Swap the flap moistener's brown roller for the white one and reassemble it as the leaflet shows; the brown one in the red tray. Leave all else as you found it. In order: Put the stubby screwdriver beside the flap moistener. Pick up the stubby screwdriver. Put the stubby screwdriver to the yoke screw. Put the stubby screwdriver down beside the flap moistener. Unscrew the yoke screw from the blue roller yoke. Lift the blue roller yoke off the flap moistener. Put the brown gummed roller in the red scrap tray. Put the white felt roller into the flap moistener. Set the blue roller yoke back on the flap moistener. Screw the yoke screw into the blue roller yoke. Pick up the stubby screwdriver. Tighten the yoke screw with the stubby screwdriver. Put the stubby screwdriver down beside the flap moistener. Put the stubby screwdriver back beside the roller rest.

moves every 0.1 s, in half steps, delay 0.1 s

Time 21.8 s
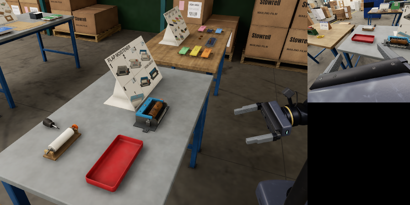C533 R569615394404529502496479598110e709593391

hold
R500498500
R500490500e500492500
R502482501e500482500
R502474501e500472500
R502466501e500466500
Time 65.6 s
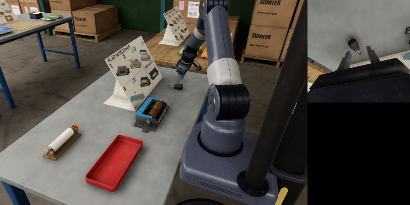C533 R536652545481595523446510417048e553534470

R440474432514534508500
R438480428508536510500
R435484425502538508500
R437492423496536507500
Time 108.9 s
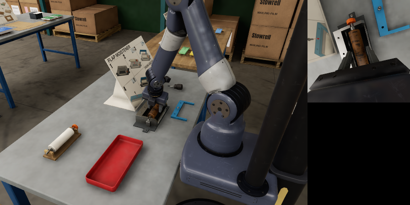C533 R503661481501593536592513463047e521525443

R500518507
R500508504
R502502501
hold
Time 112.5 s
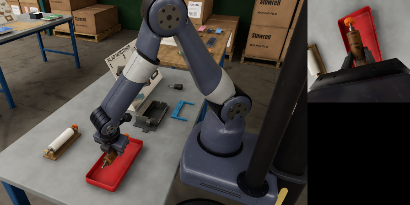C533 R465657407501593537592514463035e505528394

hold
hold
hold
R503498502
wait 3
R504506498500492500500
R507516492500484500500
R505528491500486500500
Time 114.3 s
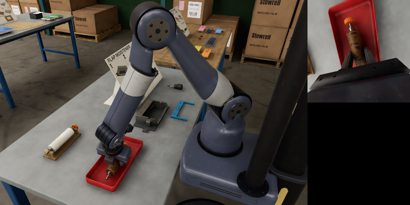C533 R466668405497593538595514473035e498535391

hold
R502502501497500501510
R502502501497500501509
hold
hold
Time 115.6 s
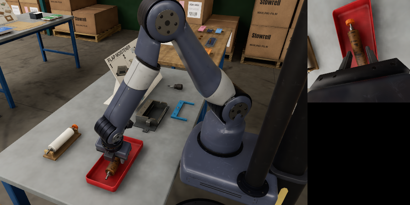C533 R465659402495593536595515473044e505529391

R446458512488496516500
R421470527483496520500
R405482539482498522500
R397490544485498521500
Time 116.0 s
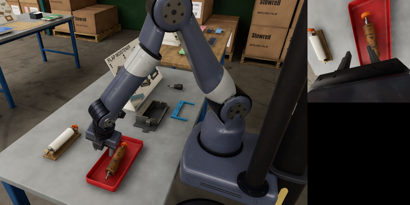C533 R449652406482595525593525473050e507526399

R400496547494502515500
R401500549502506508500
R402504551511510502500
R404506552517514494500
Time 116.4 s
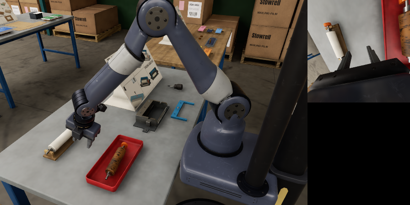C533 R427653417477594526590531470050e497534404

R411508547521514492500
R423508540521512492500
R442506531516510496500
R462504521510506499500
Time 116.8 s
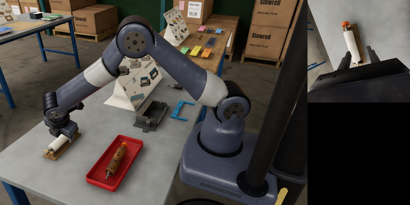C533 R409655426486590541589530465050e485548404

R482502510
R495500504
hold
hold
hold
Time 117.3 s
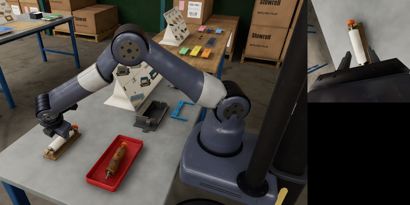C533 R407655427486589542589530466050e483551404

hold
hold
R504496498
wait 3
R498516511
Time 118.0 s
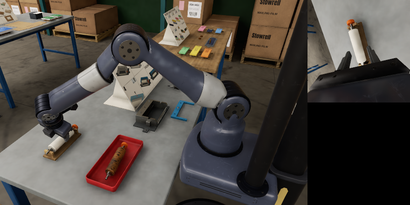C533 R407655427486589542589531466050e483551404

R493532519
R489540522
R492536518
R495528516
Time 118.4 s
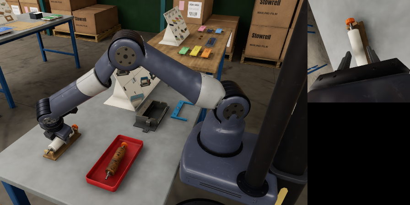C533 R405664431486589542589530465050e480557406

R500516512
R501506505
hold
R502498501
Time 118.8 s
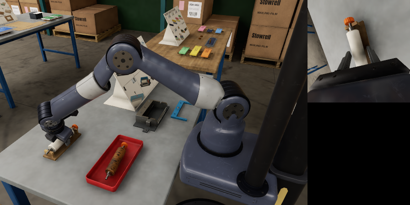C533 R405666432486589542589531465050e479559407

R502498501500500500460
R502498501500500500460
R502498501500500500460
R503498499499500502462
hold
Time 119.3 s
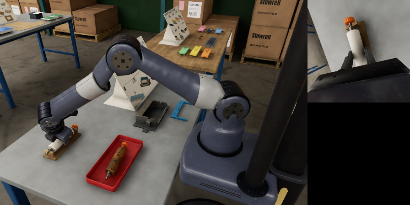C533 R404666432486589542589530465035e479559407

hold
R503498502500500500500
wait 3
R502486501
R504470500
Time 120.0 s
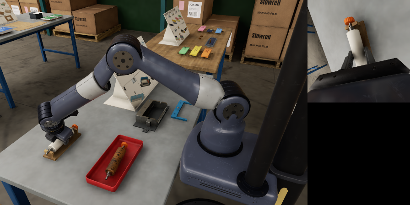C533 R405665432486589542589531466035e479558407

R511456504
R522450511
R546454525499500497500
R573462538499500495500
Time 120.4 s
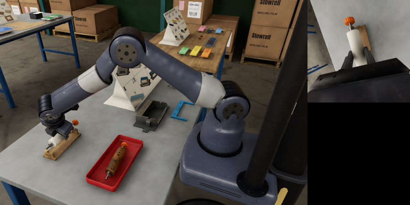C533 R408656433485589542589531466035e484549408

R589474546499500495500
R594480549499500495500
R598486551499502495500
R596488550
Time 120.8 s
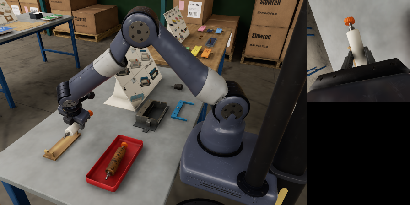C533 R429651444489591541590526465035e495537414

R596490550499500495500
R596492550499500495500
R596492550499502495500
R599492549499502495500
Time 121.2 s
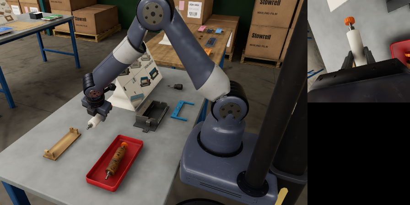C533 R450649455492591540590523464035e505528420

R596492550499500495500
R596492550
R596492550499500495500
R596492550
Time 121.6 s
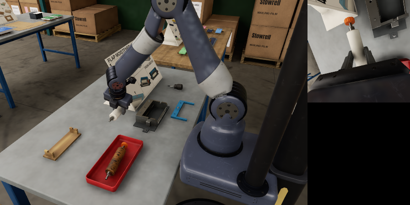C533 R470648466495592538591520464035e516522426

R596494550499502495500
R596496550
R594500549499500495500
R589506546499500495500
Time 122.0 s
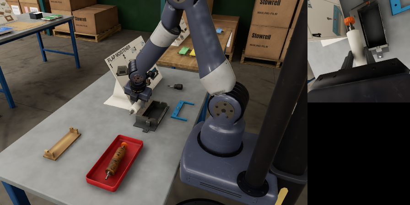C533 R488647475497593537591517463035e526518431

R575514538500502496500
R555524528500502496500
R532534517
R514536508
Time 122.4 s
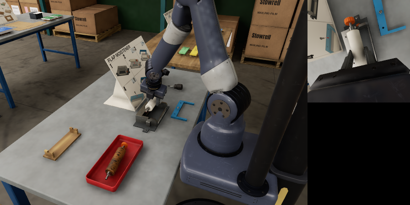C533 R503652482501593536592514463035e527520438

R503522502
hold
hold
hold
